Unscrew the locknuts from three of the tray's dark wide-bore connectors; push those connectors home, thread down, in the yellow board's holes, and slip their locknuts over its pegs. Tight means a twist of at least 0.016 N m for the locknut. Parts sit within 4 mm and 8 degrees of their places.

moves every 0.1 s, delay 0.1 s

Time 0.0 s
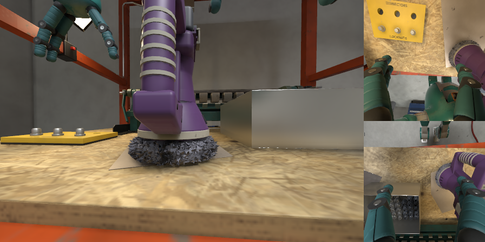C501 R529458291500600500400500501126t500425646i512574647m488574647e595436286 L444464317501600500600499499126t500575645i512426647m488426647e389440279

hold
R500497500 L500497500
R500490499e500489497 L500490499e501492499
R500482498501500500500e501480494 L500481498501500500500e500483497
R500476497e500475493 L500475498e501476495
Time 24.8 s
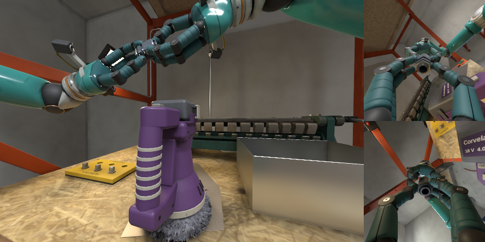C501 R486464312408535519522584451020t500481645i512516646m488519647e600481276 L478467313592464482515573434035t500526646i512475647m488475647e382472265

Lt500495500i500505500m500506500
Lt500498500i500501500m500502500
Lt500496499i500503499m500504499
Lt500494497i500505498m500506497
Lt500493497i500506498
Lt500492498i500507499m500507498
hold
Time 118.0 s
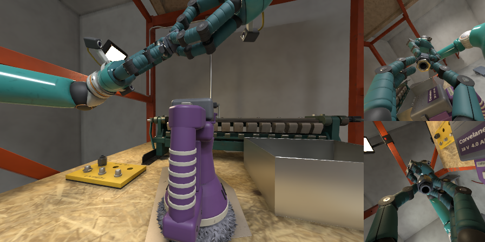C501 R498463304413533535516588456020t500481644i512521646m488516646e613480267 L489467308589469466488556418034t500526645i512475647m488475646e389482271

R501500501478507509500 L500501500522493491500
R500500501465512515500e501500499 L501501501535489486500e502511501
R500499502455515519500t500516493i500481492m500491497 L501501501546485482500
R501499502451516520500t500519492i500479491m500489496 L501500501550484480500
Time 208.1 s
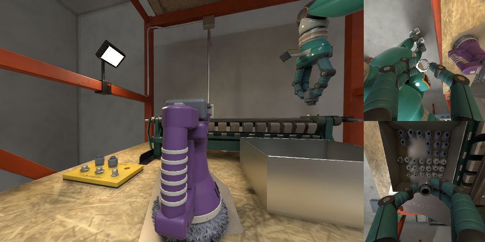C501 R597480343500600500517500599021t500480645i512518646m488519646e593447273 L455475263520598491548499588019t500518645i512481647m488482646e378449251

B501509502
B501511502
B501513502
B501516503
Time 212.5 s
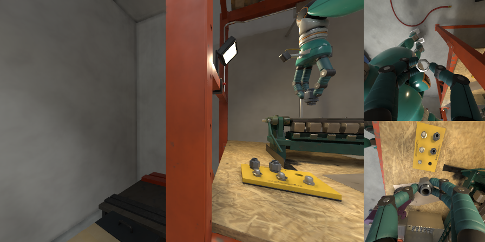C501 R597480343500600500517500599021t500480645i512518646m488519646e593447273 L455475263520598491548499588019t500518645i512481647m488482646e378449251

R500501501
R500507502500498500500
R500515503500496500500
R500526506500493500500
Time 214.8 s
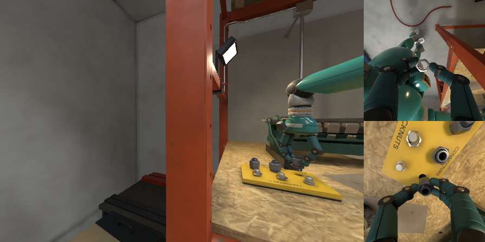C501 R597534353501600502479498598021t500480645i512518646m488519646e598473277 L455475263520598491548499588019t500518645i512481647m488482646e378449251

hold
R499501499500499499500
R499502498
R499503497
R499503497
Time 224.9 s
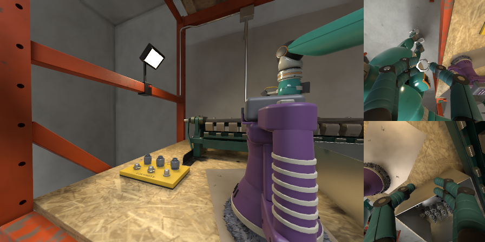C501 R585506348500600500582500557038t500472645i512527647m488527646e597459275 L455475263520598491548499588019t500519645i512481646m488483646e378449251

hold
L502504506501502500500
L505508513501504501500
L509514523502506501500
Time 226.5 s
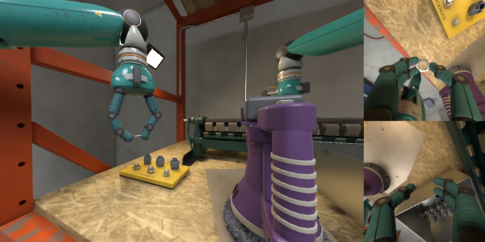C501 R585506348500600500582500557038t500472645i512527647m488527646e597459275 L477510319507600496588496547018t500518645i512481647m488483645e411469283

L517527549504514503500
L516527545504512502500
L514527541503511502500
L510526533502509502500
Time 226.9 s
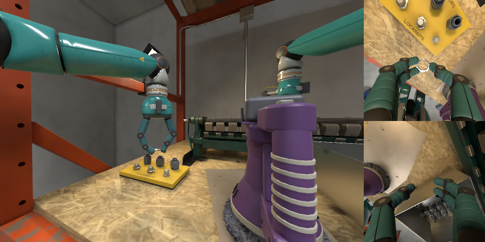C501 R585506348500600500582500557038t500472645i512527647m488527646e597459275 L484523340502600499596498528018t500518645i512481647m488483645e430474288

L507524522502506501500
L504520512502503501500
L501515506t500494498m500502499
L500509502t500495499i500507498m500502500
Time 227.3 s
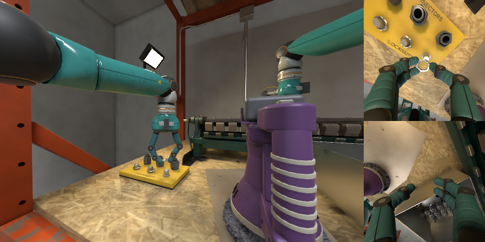C501 R585506348500600500582500557038t500472645i512527647m488527646e597459275 L487534350500600500598500518018t500518645i512481647m488483645e445478289

L501505500t500496499
Lm500502500
L500500500t500495498i500506498
hold
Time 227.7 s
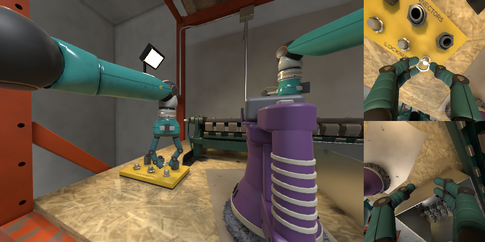C501 R585506348500600500582500557038t500472645i512527647m488527646e597459275 L488537351499600501598500518019t500518646i512481647m488483646e445479289

hold
hold
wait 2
L501500500
L503501500
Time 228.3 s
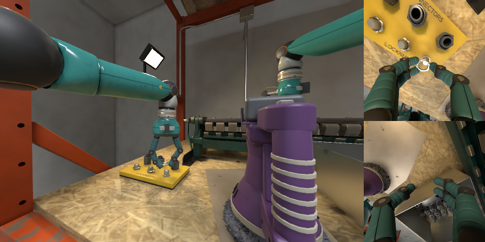C501 R585506348500600500582500557038t500472645i512527647m488527646e597459275 L488537351499600501598500518019t500518645i512481647m488483646e445479289

L504502499
L503503499
L502504500
L501505500
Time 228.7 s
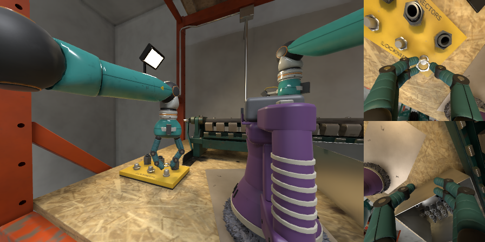C501 R585506348500600500582500557038t500472645i512527647m488527646e597459275 L489538351499600501598500518019t500518645i512481647m488483646e446480289

L500505500
L499505500
L500505500
L500505500
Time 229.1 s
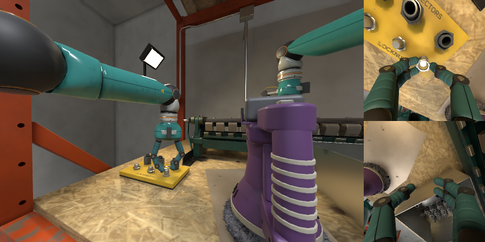C501 R585506348500600500582500557038t500472645i512527647m488527646e597459275 L489540351499600501598500518019t500518645i512481647m488483646e446481289

L500505500500501500500
L500505500
L500505500
L500505500
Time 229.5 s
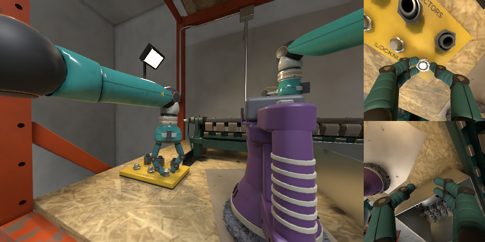C501 R585506348500600500582500557038t500472645i512527647m488527646e597459275 L489542351500600501598500517019t500518645i512481647m488483646e446482289

L500505500
L500504500
L500504501
L500500500
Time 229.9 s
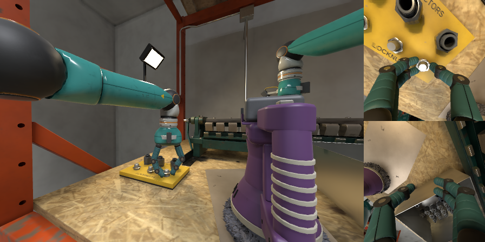C501 R585506348500600500582500557038t500472645i512527647m488527646e597459275 L489544351500600501598500518019t500518645i512481647m488483646e447483289

Lt500495499i500508498
hold
hold
hold
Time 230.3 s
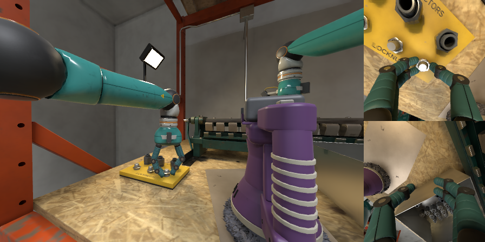C501 R585506348500600500582500557038t500472645i512527647m488527646e597459275 L489543350500600501598500517019t500518645i512481647m488483646e447483289

hold
L500500501t500497499i500504499m500501500
Lt500500499i500501500m500501500
Lt500502500i500498500m500498500
Lt500503500i500497500m500497500
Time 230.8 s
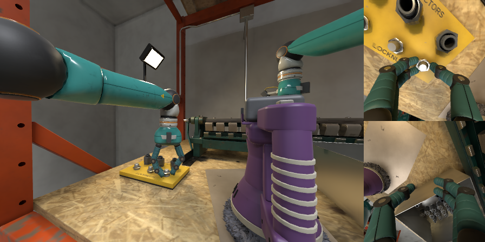C501 R585506348500600500582500557038t500472645i512527647m488527646e597459275 L489543351500600501598500518020t500519645i512480647m488482646e447483289

Lt500504500i500496500m500495500
Lt500507500i500494500m500493500
Li500496499m500495500
hold
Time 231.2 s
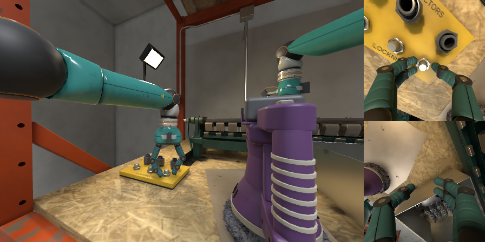C501 R585506348500600500582500557038t500472645i512527647m488527646e597459275 L489543351500600501598500518028t500523645i512477647m488478646e447483289

hold
hold
hold
L500501500
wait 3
L499500500
L499496500
L500489500
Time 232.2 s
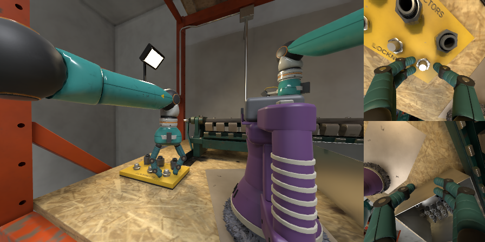C501 R585506348500600500582500557038t500472645i512527647m488527646e597459275 L489543351500600501598500518035t500527645i512474646m488475646e447483289

L501481500
L500475500
L500473500
L500474500
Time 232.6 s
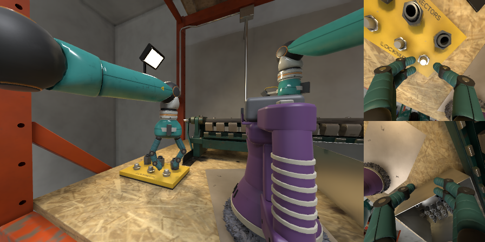C501 R585506348500600500582500557038t500472645i512527647m488527646e597459275 L489536351499600501598500517035t500527645i512474646m488475646e446479289

L500479500
L500486500
L500492500
hold
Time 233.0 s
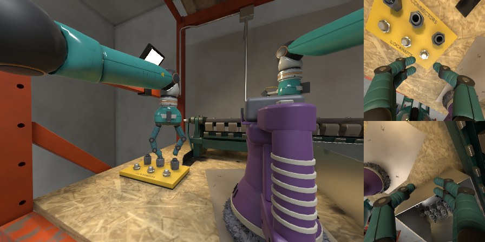C501 R585506348500600500582500557038t500472645i512527647m488527646e597459275 L489527351499600501598500518035t500527645i512474646m488475646e447474289

hold
hold
hold
hold
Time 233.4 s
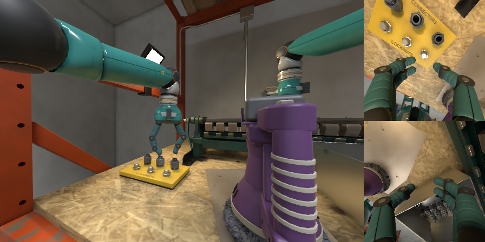C501 R585506348500600500582500557038t500472645i512527647m488527646e597459275 L489526351499600501598500517035t500527645i512474646m488475646e447473289

hold
hold
hold
hold
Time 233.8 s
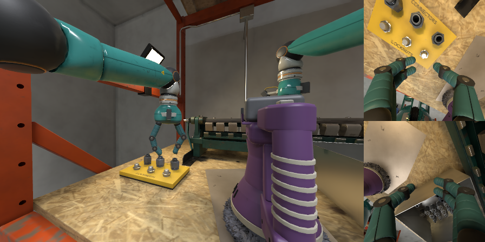C501 R585506348500600500582500557038t500472645i512527647m488527646e597459275 L489526351499600501598500517035t500527645i512474646m488475646e447473289

done
